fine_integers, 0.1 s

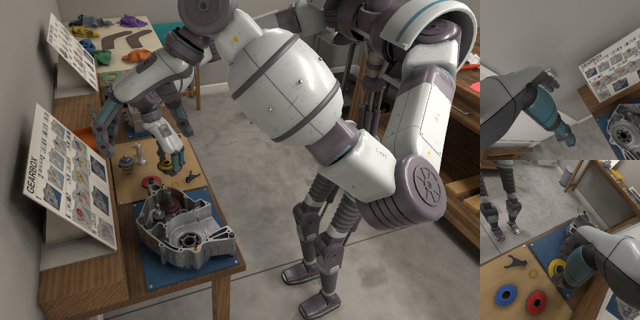R 649 -91 142, 10 -20 -98, -42 88 -22, 39, tips 21 27 153, 30 86 154, 5 86 154. L 730 301 521, 0 0 -100, -100 0 0, 119, tips 22 14 152, 30 -130 154, 6 -130 154. Base. Camera 773 871 895, -29 -74 -61, -94 35 3
64874,-9110,14249,-6720,29978,-3327,3885,2057,2703,15331,2992,8644,15401,533,8612,15413,72954,30136,52104,22170,-22183,6,11900,2154,1365,15191,2990,-12961,15359,581,-13011,15448,0,0,0

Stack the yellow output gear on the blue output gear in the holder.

63907,-14329,13549,-6736,30031,-3366,2429,2414,5774,14434,2936,6863,14913,579,7623,15113,72946,30221,52067,22174,-22179,-8,11900,2154,1365,15191,2990,-12961,15359,581,-13012,15448,11,0,3
